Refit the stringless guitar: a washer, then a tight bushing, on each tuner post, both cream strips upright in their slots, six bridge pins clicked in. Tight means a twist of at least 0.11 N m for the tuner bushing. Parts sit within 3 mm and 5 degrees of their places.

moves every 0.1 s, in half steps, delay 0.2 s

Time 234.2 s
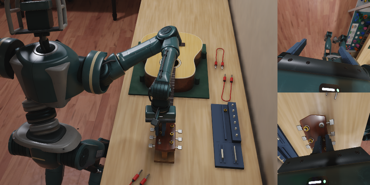C540 R519750493500600500402500521013e532689567 L356692646499600500596501472110e301661601

R500500502500584498500
R500500502500584498500
R500500502500584498500
R500500502500584498500
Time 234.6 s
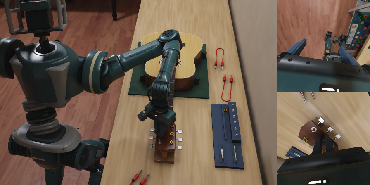C540 R519750493500600500434500575013e533693567 L356692646499600500596501472110e301661601

R500500502500584498500
R500500502500584498500
R502500502500584498500
R503500504500584500500
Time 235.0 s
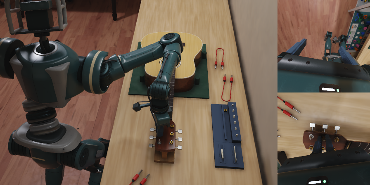C540 R519750493500600500491500600013e534697567 L356692646499600500596501472110e301661601

R503500504500584500500
R502500502500584498500
R502500502500584498500
R502500502500582500500
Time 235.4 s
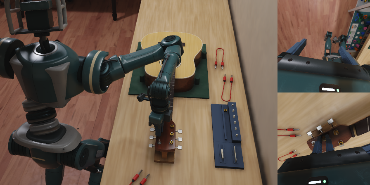C540 R519750494500600500553500585013e535700567 L356692646499600500596501472110e301661601

R504500501500578500500
R502500502500548500500
R502500500500516500500
hold
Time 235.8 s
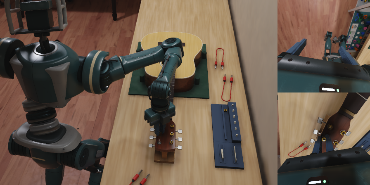C540 R519750494500600500591500542013e535702568 L356692646499600500596501472110e301661601

hold
R502500500500500500510
R502500500500500500506
hold
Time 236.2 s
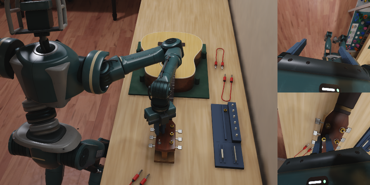C540 R519750494500600500592500539017e535702568 L356692646499600500596501472110e301661601

hold
R498500500500492500500
R500500500500456500500
R500500500500418500500
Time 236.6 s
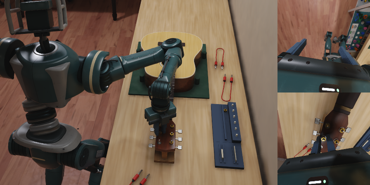C540 R519751494500600500591500541019e535702568 L356692646499600500596501472110e301661601

R500500500500402500500
R500500500500400500500
R500500500500398500500
R500500500500398500500
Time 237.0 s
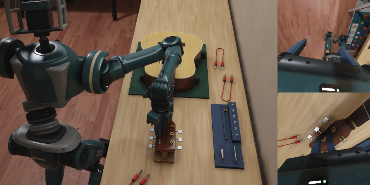C540 R519751494500600500545500589019e535699568 L356692646499600500596501472110e301661601

R500500500500398500500
R502500500500398500500e492472503
R502500500498398500500
R500500500500398500500
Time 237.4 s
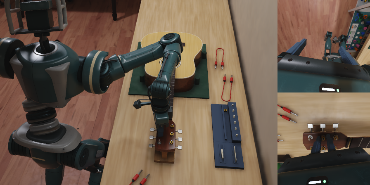C540 R520751494500600500470500595019e533695568 L356692646499600500596501472110e301661601

R500500498500398502500
R500500498500398500500
R500500500500398500500
R500500500498398500500
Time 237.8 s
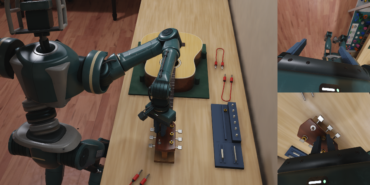C540 R520751494500600500412500547019e532690568 L356692646499600500596501472110e301661601

R500500500498398500500
R500500500500398502500
R500500498500398502500
R500500498500398500500
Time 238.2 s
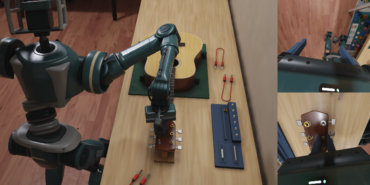C540 R520751494500600500404500472019e530684568 L356692646499600500596501472110e301661601

R500500500500398500500
R500500500500398500500
R500500500500398500500e480464493
R500500500498398500500
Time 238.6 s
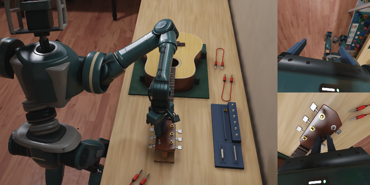C540 R520751494500600500451500413019e527678566 L356692646499600500596501472110e301661601

R500498500498398500500
R500498500500398502500
R500500498500398502500
R500500498500406500500
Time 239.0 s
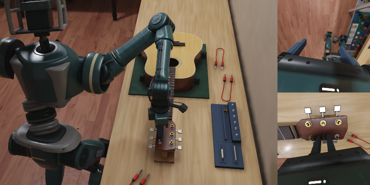C540 R520750494500600500526500403019e522670565 L356692646499600500596501472110e301661601

R500500500500442500500
R500500500498480500500
hold
hold
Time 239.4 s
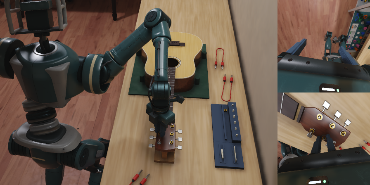C540 R520750493500600500566500425019e519666563 L356692646499600500596501472110e301661601

R500500500500500500481
hold
hold
hold
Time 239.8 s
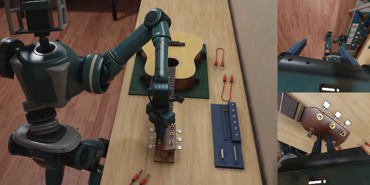C540 R520750493500600500566500425014e519666563 L356692646499600500596501472110e301661601

R500500500502508500500
R502500500500544500500
R502500500500584500500e520526510
R502500500500602500500
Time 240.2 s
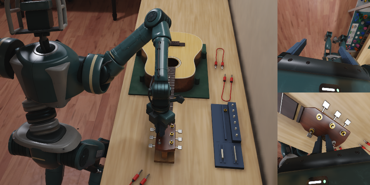C540 R520750493500600500555500416013e520668564 L356692646499600500596501472110e301661601

R502500500500604498500
R502500500500604498500
R502500500500604500500
R502500500500604500500
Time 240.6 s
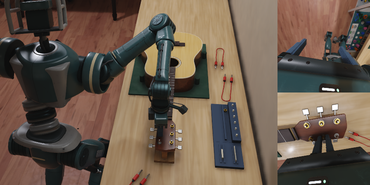C540 R520750493500600500480500402013e525675566 L356692646499600500596501472110e301661601

R502500500500604498500
R502500500500604498500
R502500500500604500500
R502500500500604500500
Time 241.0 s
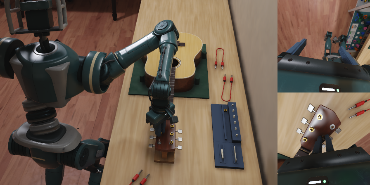C540 R520751493500600500416500445013e529683567 L356692646499600500596501472110e301661601

R502500500500604498500
R502500500500604498500
R502500500500604498500
R502500500500604498500
